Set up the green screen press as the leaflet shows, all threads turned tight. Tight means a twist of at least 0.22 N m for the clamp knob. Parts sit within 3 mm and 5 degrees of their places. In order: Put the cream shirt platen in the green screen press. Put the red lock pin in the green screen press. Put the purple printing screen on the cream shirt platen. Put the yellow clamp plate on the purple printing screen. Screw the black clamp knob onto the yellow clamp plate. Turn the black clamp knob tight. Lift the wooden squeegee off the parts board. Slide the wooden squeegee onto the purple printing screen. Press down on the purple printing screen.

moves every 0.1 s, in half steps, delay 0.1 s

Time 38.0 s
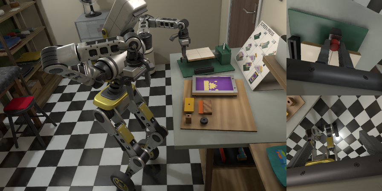C535 R476633446500600500445500417111e405581434 L543683617500600500492500600020e481627654

L500514500
hold
hold
L500500500500500500514
hold
hold
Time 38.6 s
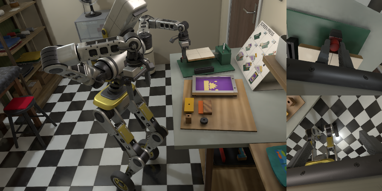C535 R476633446500600500445500417111e405581434 L543686617500600500492500600028e481628654

hold
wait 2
L500478500
L500454500500502500500
L502446496500508500500
L506450489500514500500
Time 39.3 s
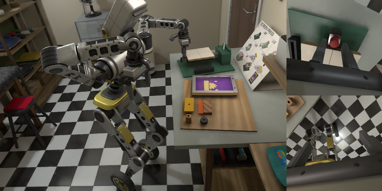C535 R476633446500600500445500417111e405581434 L543681617500600500493500600034e481628654

L518466475500524500500
L527484462500534500512
L535496452500538500500e564506493
L539502445500536500500e571508489
L542504440500536500500e579508482
